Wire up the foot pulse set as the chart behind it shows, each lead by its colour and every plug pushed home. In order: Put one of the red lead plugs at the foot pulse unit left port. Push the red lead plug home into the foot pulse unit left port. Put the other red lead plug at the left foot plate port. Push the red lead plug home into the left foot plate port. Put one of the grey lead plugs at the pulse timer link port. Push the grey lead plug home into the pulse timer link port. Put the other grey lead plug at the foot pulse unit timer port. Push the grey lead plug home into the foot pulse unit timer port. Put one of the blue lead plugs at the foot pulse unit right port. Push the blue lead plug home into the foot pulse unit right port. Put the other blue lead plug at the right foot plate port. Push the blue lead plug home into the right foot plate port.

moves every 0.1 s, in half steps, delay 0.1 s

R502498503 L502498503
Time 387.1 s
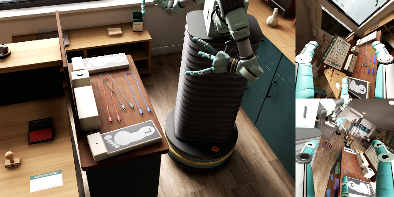C543 R512698667523507403403505477142t500418647i571541647m429541647e549741738 L561689524412507547545541579142t500582647i571459647m429459647e585625520

B501503504
B504511514
R502498499 L502498499 B507523528
B511534542
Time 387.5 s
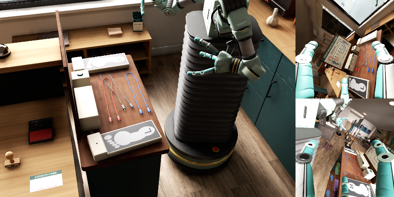C543 R511698664526507404403505475142t500418647i571541647m429541647e546741735 L563688521411507544543542580142t500582647i571459647m429459647e586625518

B514544555
B516552565
B516558571
B517561575
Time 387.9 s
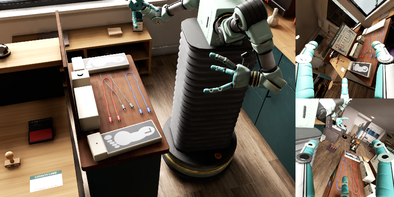C543 R502698625541507409409505459142t500418647i571541647m429541647e527741706 L577689493405507529530541586142t500582647i571459647m429459647e599625497

B517562577
L508496504 B517561575
B516557570
B514550562
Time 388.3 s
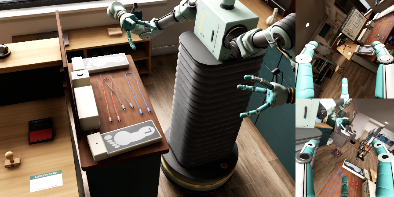C543 R502698575560507420420505440142t500418647i571541647m429541647e509741660 L604689463401507508510541591142t500582647i571459647m429459647e625625472

B512541552
B510531539
B507520525
B503509511
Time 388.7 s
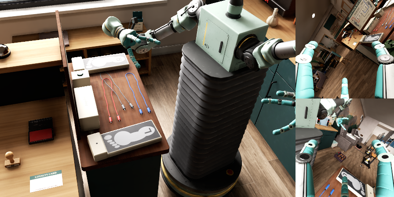C543 R507698543571507430429505429142t500418647i571541647m429541647e502741626 L624689446400507494497541591142t500582647i571459647m429459647e645624458

hold
hold
hold
hold
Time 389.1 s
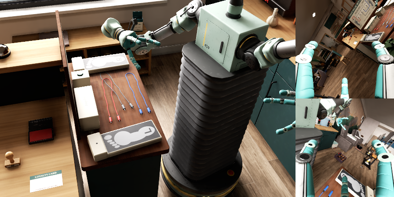C543 R507698543571507430430505429142t500418647i571541647m429541647e501741621 L625688447401507493496541591142t500582647i571459647m429459647e648624456

hold
hold
hold
hold
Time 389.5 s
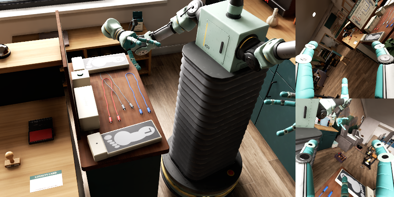C543 R508698541571507430430505429142t500418647i571541647m429541647e501741621 L625689445401507493496541591142t500582647i571459647m429459647e648625456

hold
hold
hold
hold
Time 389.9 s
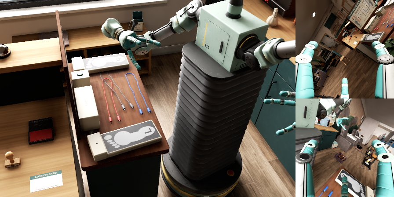C543 R507698542571507430430505429142t500418647i571541647m429541647e501741621 L625689446401507493496541591142t500582647i571459647m429459647e648625456

hold
L504498505499500498500
L506502505499498496500
L509506506501498492500
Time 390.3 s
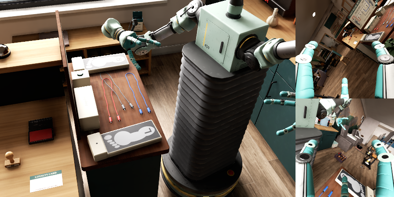C543 R508698542571507430430505429142t500418647i571541647m429541647e501741621 L625689446401508493496541591142t500582647i571459647m429459647e648625456

L513512508502498486500
L518516507501496482500
L524520509502496476500
L528522511501494472500
